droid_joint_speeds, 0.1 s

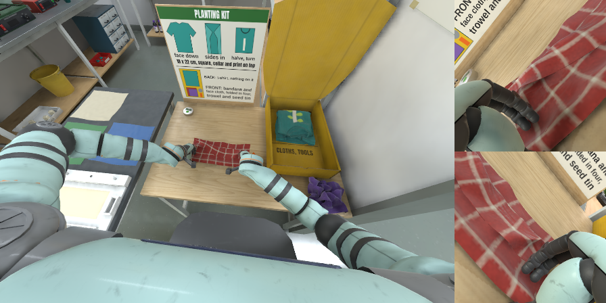R joints 23 12 -49 91 18 -85 79, 426 -22 793, 0 0 -100, 100 7 0, 34, tips 13 16 104, 17 63 105, 3 63 105. L joints 55 56 -96 103 26 -55 113, 436 224 793, 0 0 -100, -100 7 0, 35, tips 12 -15 104, 18 -63 105, 4 -63 105. Torso joints 327. Base. Head 7 55. Camera 87 9 1442, 52 7 -85, 12 -99 -1

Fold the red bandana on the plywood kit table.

[-0.03, 0.00, -0.01, 0.04, -0.02, -0.02, 0.01, 0.68, 0.000, 0.000, 0.000, 0.000, 0.000, 0.000, 0.000, 0.000, 0.000, -0.01, 0.03, 0.01, 0.05, -0.01, -0.03, 0.02, 0.70, 0.000, 0.000, 0.000, 0.000, 0.000, 0.000, 0.000, 0.000, 0.000, 0.000, 0.000, 0.000, 0.00, 0.00, 0.00]
